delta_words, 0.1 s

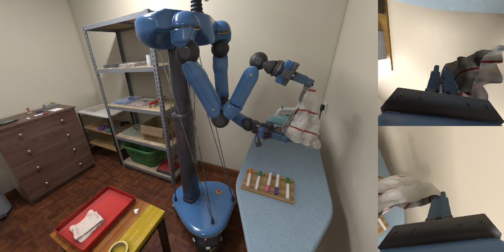R 486 159 708, 83 41 -38, 37 -91 -18, 2. L 427 416 702, 52 0 -85, 85 3 52, 12. Base. Camera 1476, -3 41 91, 100 8 0

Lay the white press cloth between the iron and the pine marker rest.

R right 0 open 3 L left 1 up 4 close 12 B500500500
